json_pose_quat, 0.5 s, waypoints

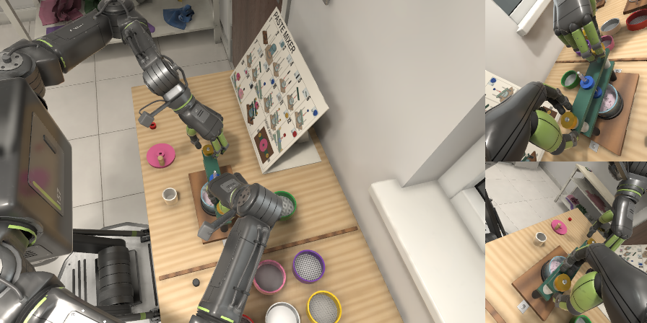R 423 -95 161, -1 3 -100, -31 95 3, 37, tips 15 21 125, 24 73 126, 6 74 126, -10 40 66, -22 38 59. L 421 78 160, 2 -2 -100, -76 65 -3, 37, tips 15 -21 124, 24 -73 126, 6 -73 125, -10 -40 66, -21 -39 59. Base. Camera 366 -435 916, 15 51 -85, 97 -26 2
{"right": {"position": [0.423, -0.095, 0.161], "rotation": [0.004, 0.158, -0.987, -0.017], "gripper": 0.037, "thumb": [0.015, 0.021, 0.125], "index": [0.024, 0.073, 0.126], "middle": [0.006, 0.074, 0.126], "ring": [-0.010, 0.040, 0.066], "little": [-0.022, 0.038, 0.059]}, "left": {"position": [0.421, 0.078, 0.160], "rotation": [0.007, -0.419, 0.908, -0.013], "gripper": 0.037, "thumb": [0.015, -0.021, 0.124], "index": [0.024, -0.073, 0.126], "middle": [0.006, -0.073, 0.125], "ring": [-0.010, -0.040, 0.066], "little": [-0.021, -0.039, 0.059]}, "base": [0.000, 0.000, 0.000]}

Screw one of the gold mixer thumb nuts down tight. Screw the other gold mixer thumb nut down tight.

{"right": {"position": [0.424, -0.094, 0.161], "rotation": [0.009, 0.551, -0.834, -0.017], "gripper": 0.022, "thumb": [0.015, 0.028, 0.125], "index": [0.024, 0.065, 0.126], "middle": [0.006, 0.066, 0.126], "little": [-0.021, 0.038, 0.059]}, "left": {"position": [0.424, 0.077, 0.160], "rotation": [0.014, -0.758, 0.652, -0.011], "gripper": 0.031, "thumb": [0.015, -0.023, 0.124], "index": [0.024, -0.068, 0.126], "middle": [0.006, -0.069, 0.126], "little": [-0.022, -0.039, 0.059]}}
